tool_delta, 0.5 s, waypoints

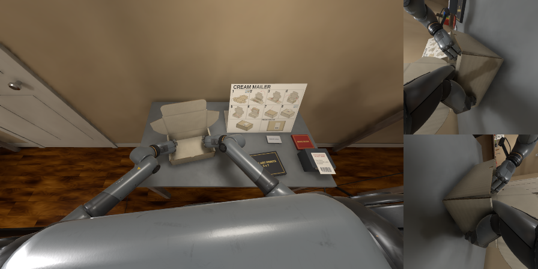R 46 722 406, -7 77 63, -99 1 -12, 4, tips 15 35 123, 24 54 123, 6 56 123, -13 57 120. L -187 708 361, -14 77 62, -97 0 -23, 3, tips 16 -37 122, 24 -57 123, 6 -58 123, -14 -58 120. Base. Head -6 58. Camera 1525, 0 85 53, 100 0 0

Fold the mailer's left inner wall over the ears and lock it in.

R502498502499500500496t508515495i500498499m500498499r500495498 L514503520499501500497t502491498i500505499m500503499r500501500 B500500500
